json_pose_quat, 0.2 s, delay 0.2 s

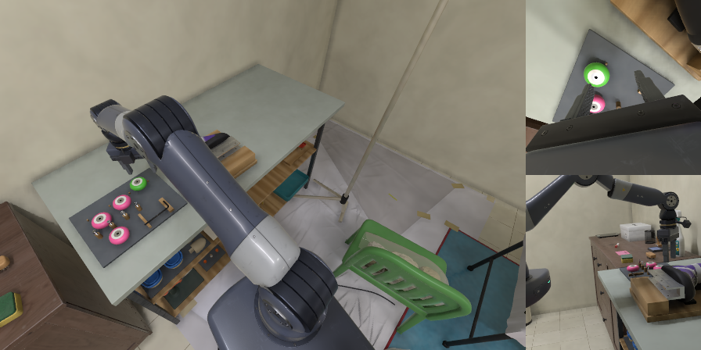R 658 188 94, 0 -1 -100, -46 -89 1, 70. Base. Camera -5 143 720, 52 -36 -78, -55 -83 1
{"arm": {"position": [0.658, 0.188, 0.094], "rotation": [0.007, 0.972, -0.234, 0.001], "gripper": 0.070}, "base": [0.000, 0.000, 0.000]}

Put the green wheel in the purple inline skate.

{"arm": {"position": [0.670, 0.207, 0.064], "rotation": [0.003, 0.969, -0.246, 0.003]}}
